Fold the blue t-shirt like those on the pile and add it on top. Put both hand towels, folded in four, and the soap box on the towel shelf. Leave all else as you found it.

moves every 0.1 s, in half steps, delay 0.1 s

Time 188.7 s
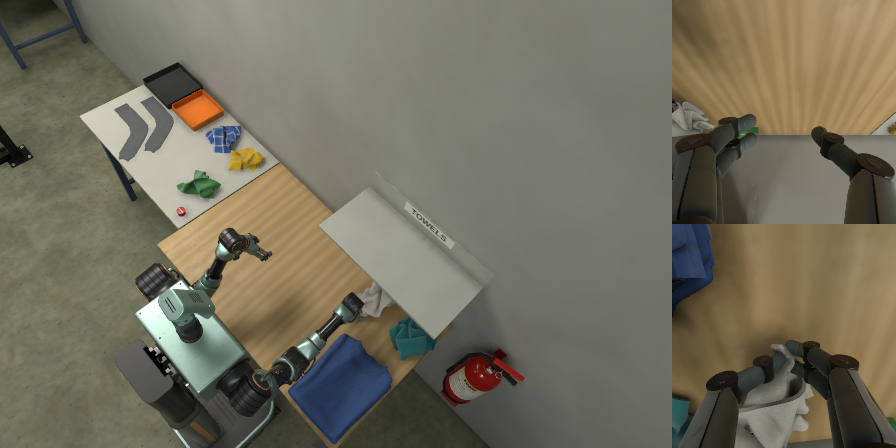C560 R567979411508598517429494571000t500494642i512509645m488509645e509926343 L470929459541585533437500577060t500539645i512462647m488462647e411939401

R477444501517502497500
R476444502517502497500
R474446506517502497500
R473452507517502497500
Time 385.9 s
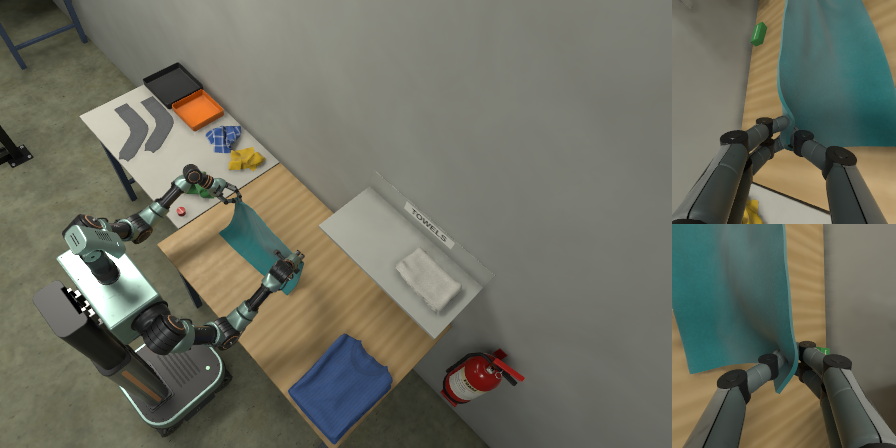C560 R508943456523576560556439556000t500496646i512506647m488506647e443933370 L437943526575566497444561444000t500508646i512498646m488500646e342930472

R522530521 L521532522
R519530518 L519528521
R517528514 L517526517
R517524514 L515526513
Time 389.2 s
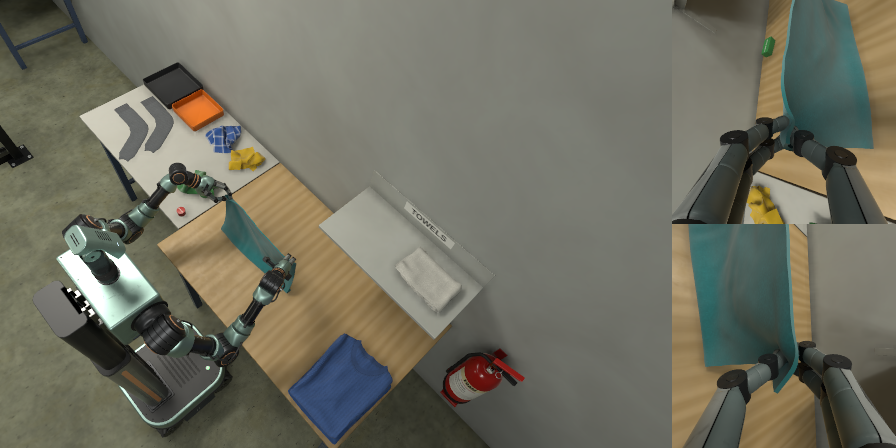C560 R498929446522568570550430551000t500496646i512506647m488506647e443936355 L428925517578562502448567447000t500508646i512498646m488500646e332932472

R465462467 L463458466
R466468468 L466466465
R469472468 L467472467
R471476469 L468474469
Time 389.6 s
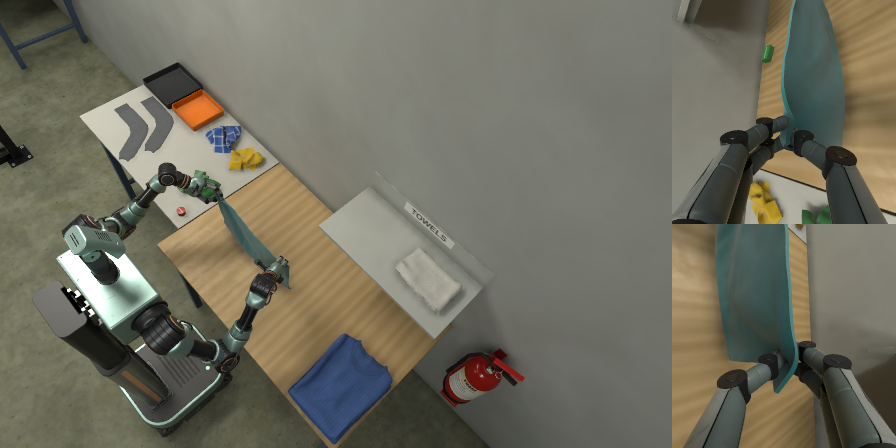C560 R491922439522568570550430551000t500496646i512506647m488506647e445936349 L421918509578562502448567447000t500508646i512498646m488500646e324931474

R472480470 L468478469
R471484472 L471482472
R473484473 L471484472
R475486477 L472486475
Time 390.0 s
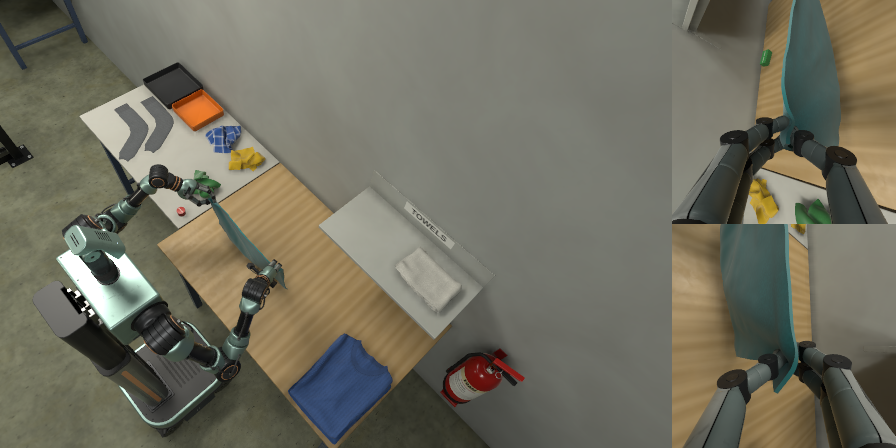C560 R485918433522568570550430551000t500496646i512506647m488506647e447935342 L415914503578562502448567447000t500508646i512498646m488500646e315929476

R478488476 L475488477
R484492484 L484492484
hold
hold
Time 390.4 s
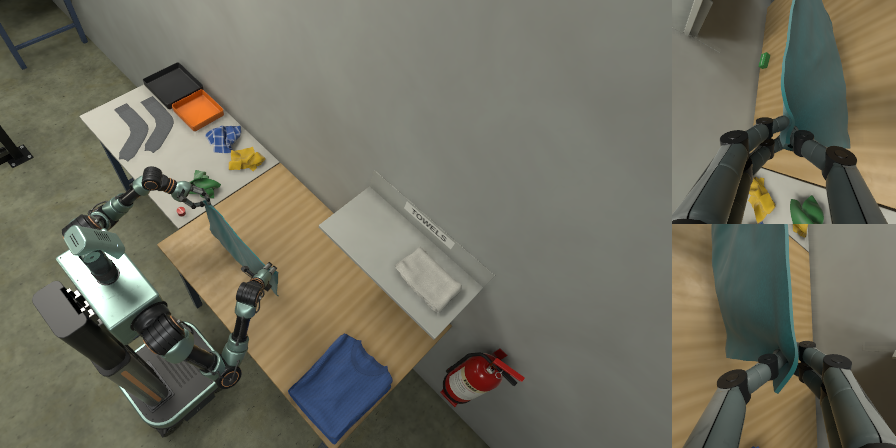C560 R481916429522568570550430551000t500496646i512506647m488506647e449933336 L410912499578562502448567447000t500508646i512498646m488500646e307926478

hold
hold
hold
L496496499
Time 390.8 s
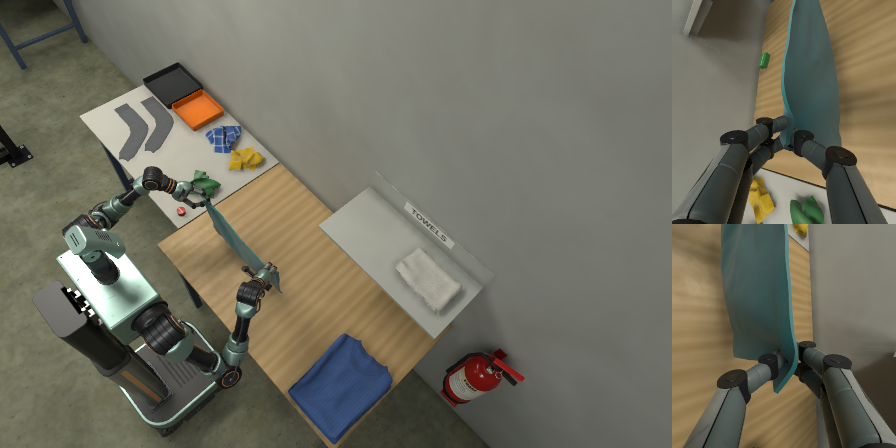C560 R481916429522568570550431551000t500496646i512506647m488506647e449933336 L411912499578562501448567447000t500508646i512498646m488500646e307926478

hold
R500498497
hold
hold
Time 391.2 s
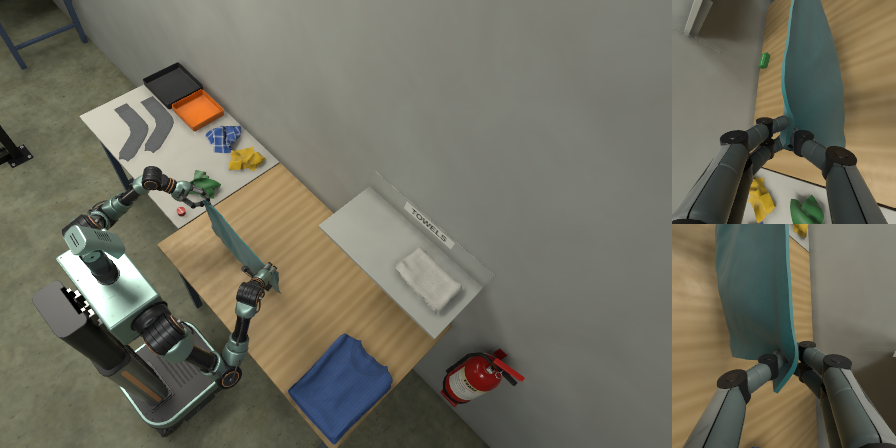C560 R481916429522568570550430551000t500496646i512506647m488506647e449933336 L410912500578562501448567447000t500508646i512498646m488500646e307926479

hold
hold
hold
hold
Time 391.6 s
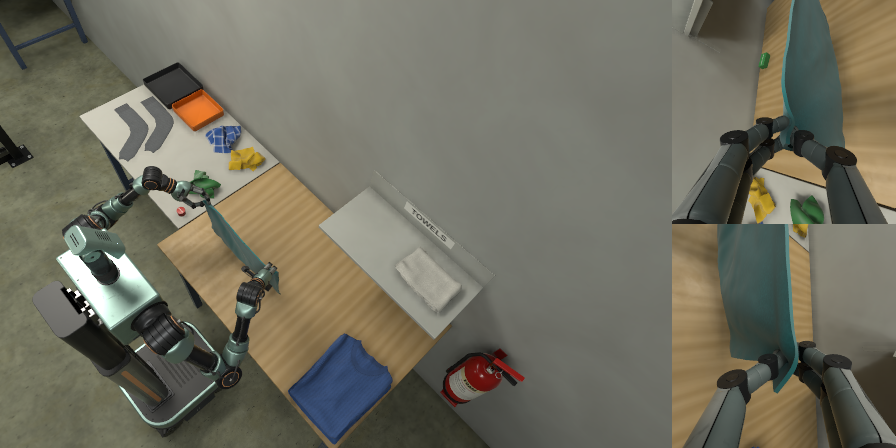C560 R481916429522568570550430551000t500496646i512506647m488506647e449933335 L411912500578562501448567447000t500508646i512498646m488500646e307926479

hold
hold
hold
hold
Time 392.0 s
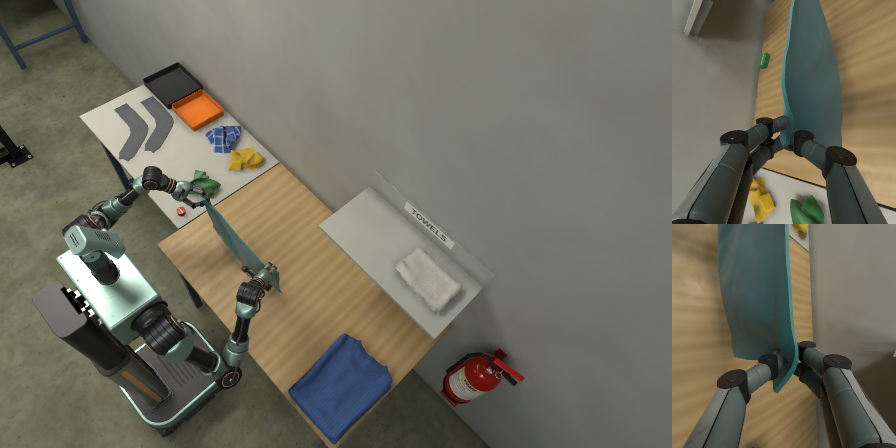C560 R481916429522568570550430551000t500496646i512506647m488506647e449933335 L411912500578562501448567447000t500508646i512498646m488500646e307926479

hold
hold
hold
hold
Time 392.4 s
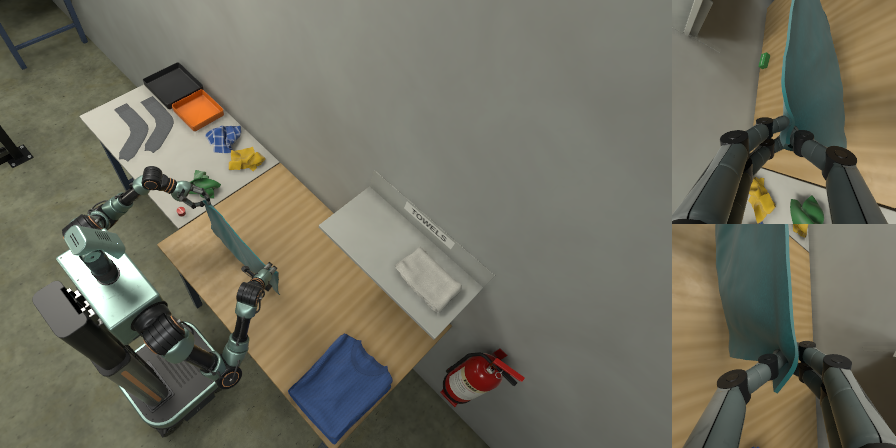C560 R481916429522568570550430551000t500496646i512506647m488506647e449933335 L411912500578562501448567447000t500508646i512498646m488500646e307926479

hold
hold
hold
hold
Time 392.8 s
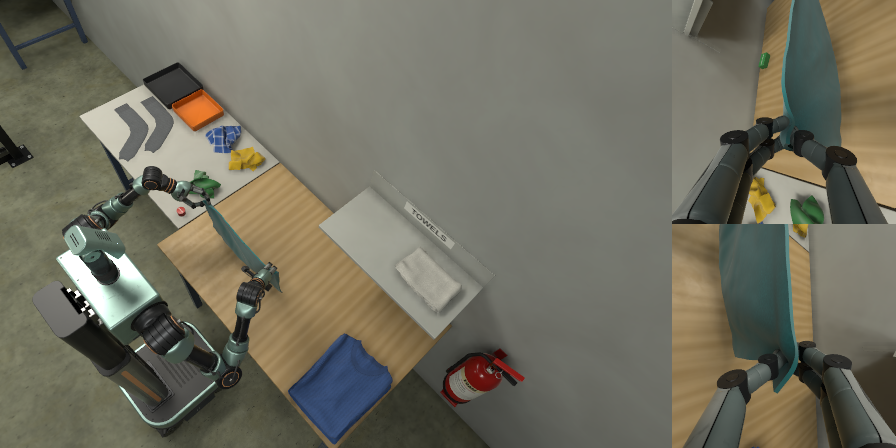C560 R481916429522568570550430551000t500496646i512506647m488506647e449933335 L411912500578562501448567447000t500508646i512498646m488500646e307926479

hold
hold
hold
hold
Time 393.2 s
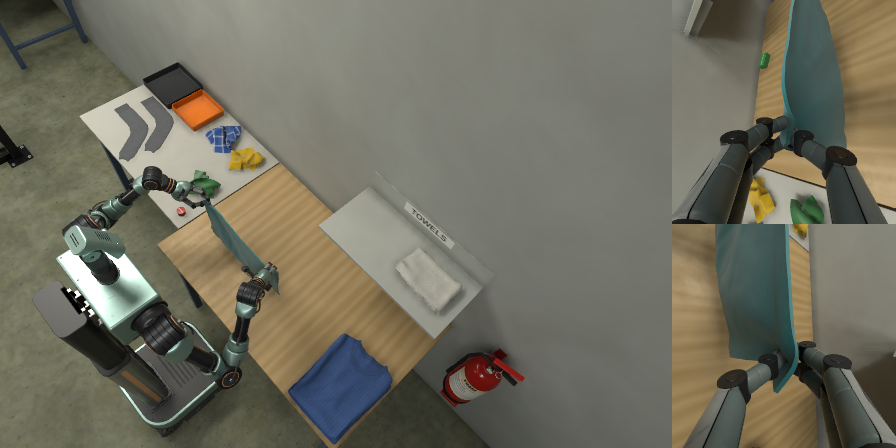C560 R481916429522568570550430551000t500496646i512506647m488506647e449933335 L411912500578562501448567447000t500508646i512498646m488500646e307926479

hold
R507498507 L507498507
R516498516499500502500 L517498517
R522498521 L524498522
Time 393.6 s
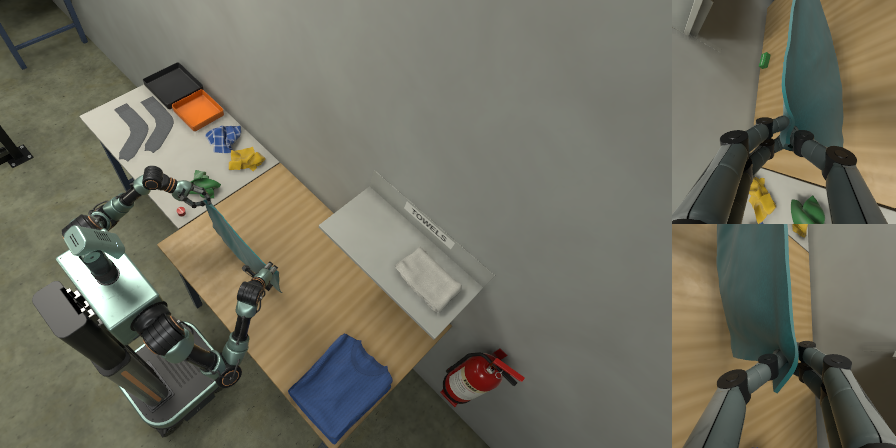C560 R482916430522568570550431551000t500496646i512506647m488506647e449933337 L412912501578562501448567447000t500508646i512498646m488500646e308926478

R522498521 L522498521
R520498520500500500500 L520498520503500500500
R517498517499500502500 L519498518
R517498517 L519496518
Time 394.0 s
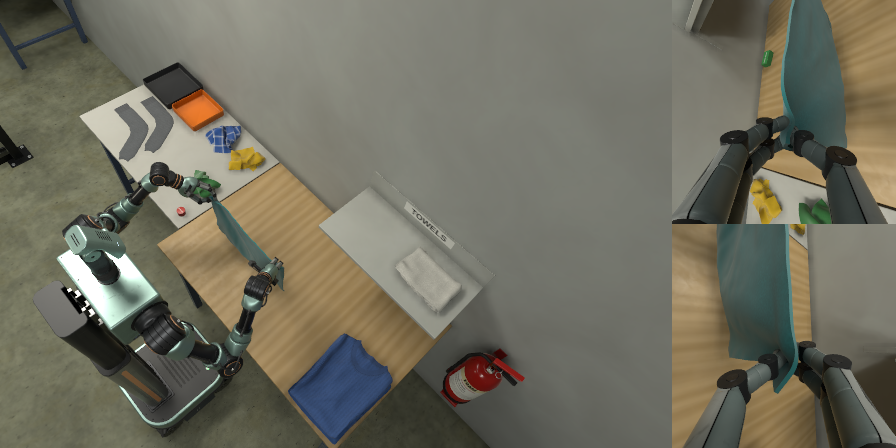C560 R487916435521569570551432552000t500496646i512506647m488506647e449934345 L417912506578562502448567448000t500508646i512498646m488500646e317929478

R519498518 L520498520500500500500
R522500518499500502500 L520498520
R522500518 L519502518
R520508520498500503500 L519512518499500502500
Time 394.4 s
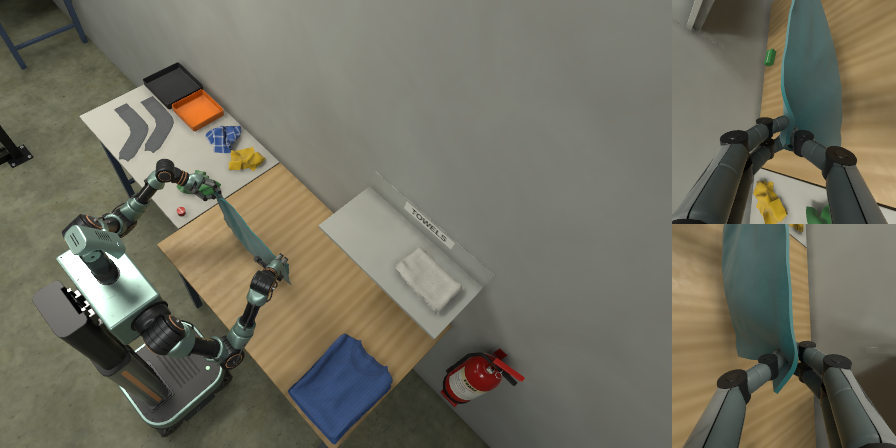C560 R491917439520570569552433553000t500496646i512506647m488506647e449933352 L421912510578562501448567448000t500508646i512498646m488500646e325929478

R517518517498500503500 L517524517498500503500
R512528511496500505500 L510534510496500505500
R505534504495502504500 L502540501495498506500
R493538490494502505500 L488540489495498506500
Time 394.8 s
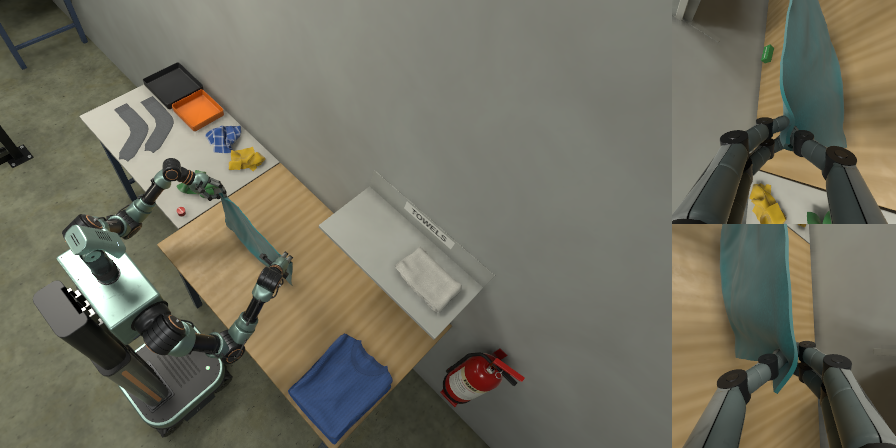C560 R495922443518572567554436555000t500496646i512506647m488506647e449933357 L425918513577564499446564446000t500508646i512498646m488500646e330930476

R480536480494500505500 L478538482494500505500
R476534475495500506500 L473538476494500505500
R474534474495500506500 L473538476495500506500
R474534474494500505500 L473536476495500506500
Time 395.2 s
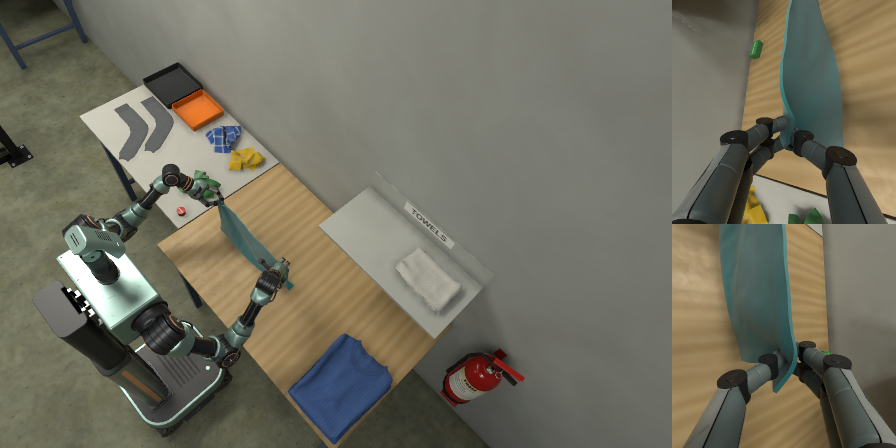C560 R491930439515576564557441557000t500496646i512506647m488506647e445935354 L420927509574567497443560443000t500508646i512498646m488500646e326933473

R474532474494500505500 L475536477494500505500
R474530474495500506500 L473536476494500505500
R473530473495500506500 L472534475495500506500
R474528474494500505500 L473532473495500506500
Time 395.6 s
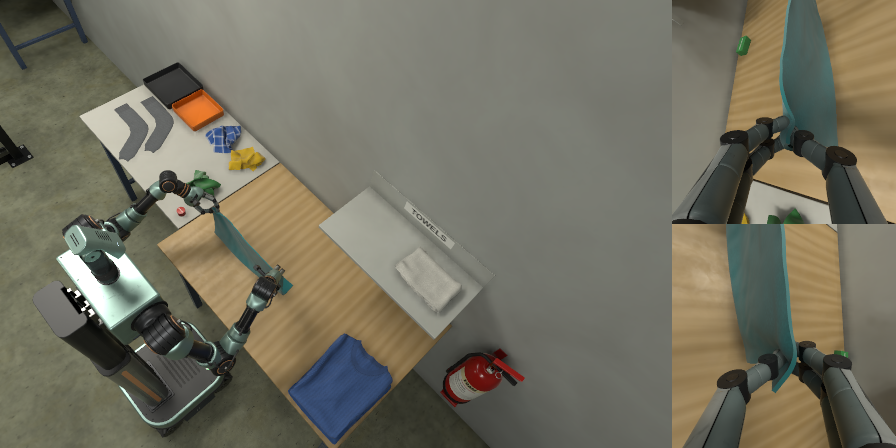C560 R485938433511579560560446559000t500496646i512506647m488506647e440938346 L415936504571571494440554441000t500508646i512498646m488500646e317935468

R476528475494500505500 L476532475494500505500
R478528476495500506500 L476530478494500505500
R476528478496498505500 L478530479495500506500
R478526479495498504500 L478530479496500505500
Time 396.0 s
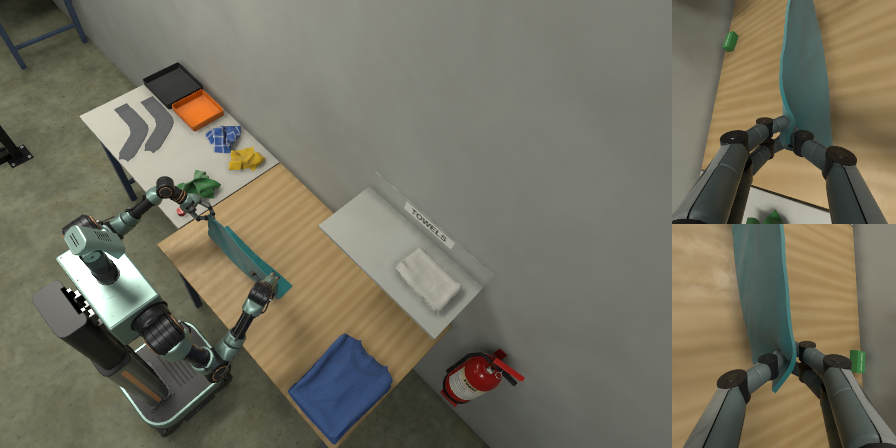C560 R481943429509581557562450561000t500496646i512506647m488506647e438939342 L410942500568573491439550439000t500508646i512498646m488500646e313936465

R480524480495500504500 L480528480495500504500
R481522482496500505500 L480524483495500504500
R483522483496500505500 L482524484496500505500
R484520484496500505500 L484522484496500505500
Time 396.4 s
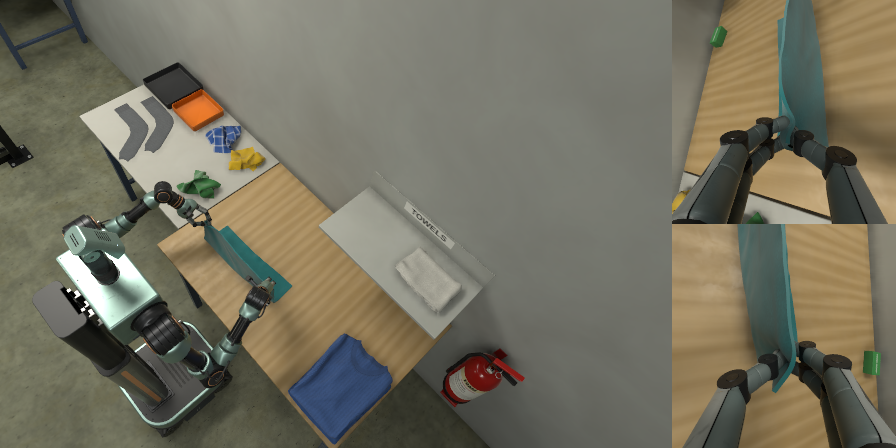C560 R477949425506583555562454563000t500496646i512506647m488506647e434940337 L406948496566574489437546437000t500508646i512498646m488500646e308936462

R486518485496500505500 L486520485496500505500
R486518485 L487520488
R486518485496500502500 L485520487498500503500
R486516485496500502500 L485518487496500502500
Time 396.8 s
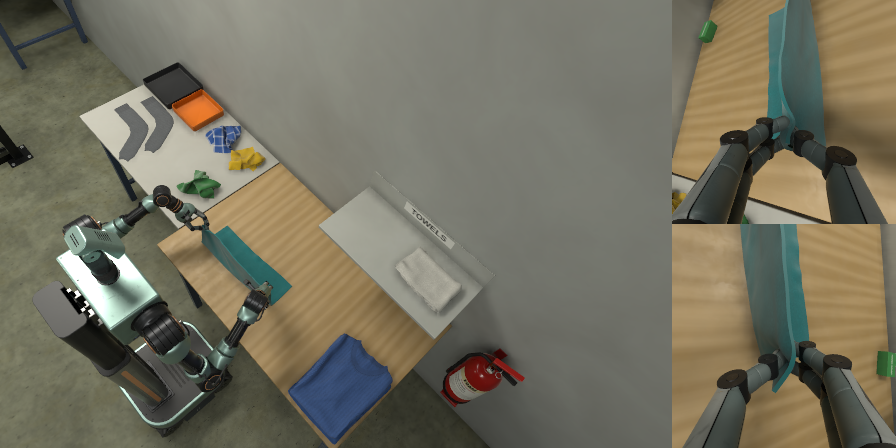C560 R474954422504585553564457564000t500496646i512506647m488506647e432940334 L404953493564576487436544437000t500508646i512498646m488500646e305937459

R488514489498500503500 L487516488496500502500
R493508493 L492510494498500503500
hold
Lt500467477
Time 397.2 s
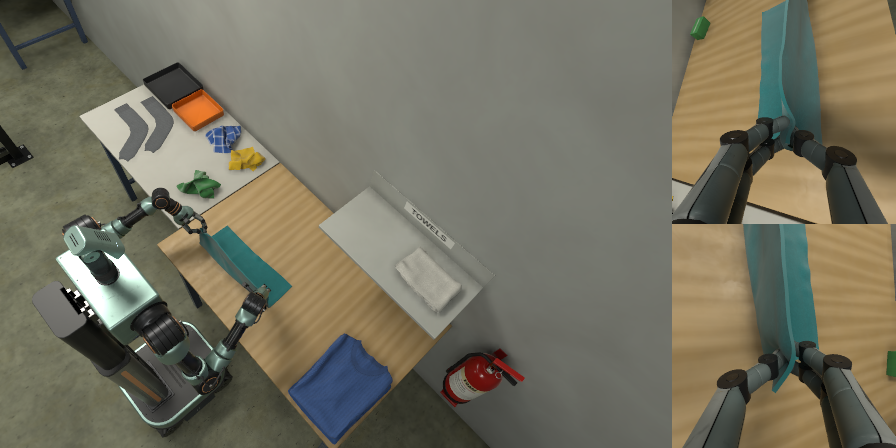C560 R472956420503586551564459565000t500496646i512506647m488506647e430941332 L402956491563577486435541436000t500508646i512498646m488500646e303937457

R498498499
hold
hold
hold
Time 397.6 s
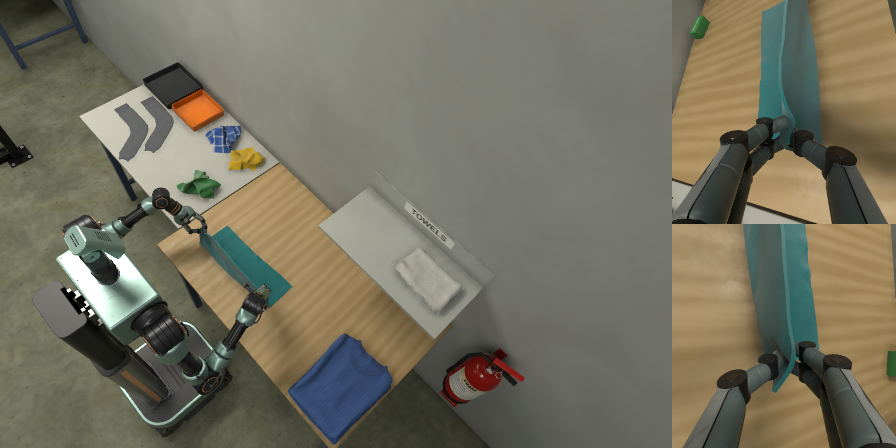C560 R472956420503586551564459565000t500496646i512506647m488506647e430941332 L402956491563577486435541436000t500508646i512498646m488500646e303937457

hold
hold
R506504505495500504500 L505502504498498503500
R513508512491502506500 L510506510494498508500
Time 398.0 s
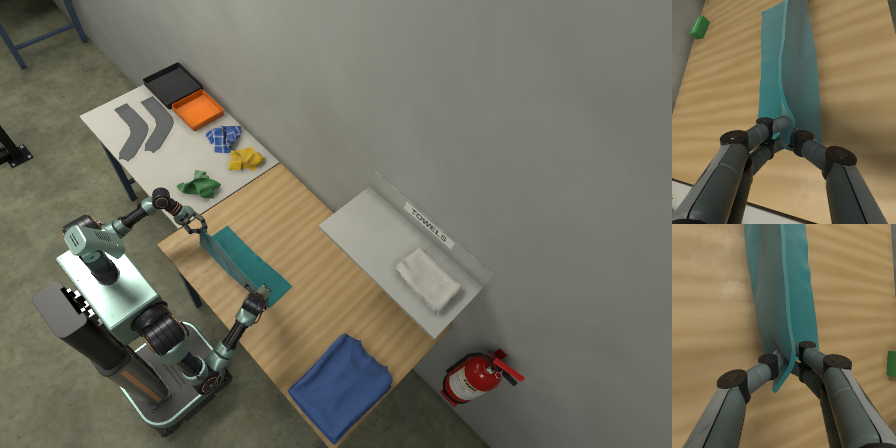C560 R472956420502586551564460565000t500496646i512506647m488506647e430941332 L402956491562577486435541436000t500508646i512498646m488500646e303937457

R519510518488502506500 L515508513492498511500
R520512520487502508500 L517510514491498513500
R520514520486502509500 L518512516489498515500
R523516519485502511500 L518516516491500516500
